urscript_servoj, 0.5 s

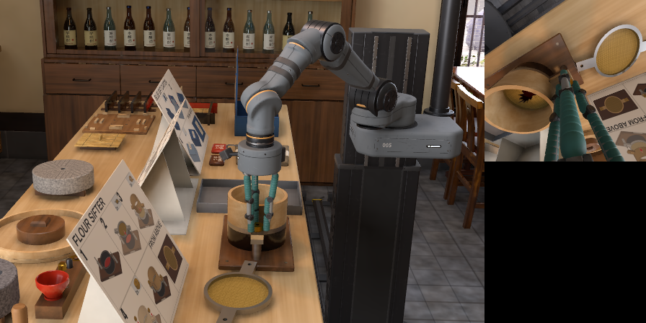R joints 31 12 46 82 -16 61 -165, 510 -382 106, 0 0 -100, 97 26 0, 27. Torso joints 767. Base. Camera 1997 -396 772, -95 -2 -32, -2 100 2
servoj([0.5454, 0.2167, 0.8078, 1.4299, -0.2846, 1.0590, -2.8805])
rq_move(201)
set_torso([0.767])
set_base([0.000, 0.000, 0.0000])

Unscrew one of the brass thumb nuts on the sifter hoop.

servoj([0.5591, 0.2002, 0.8091, 1.4266, -0.2852, 1.0612, -2.9578])
rq_move(181)
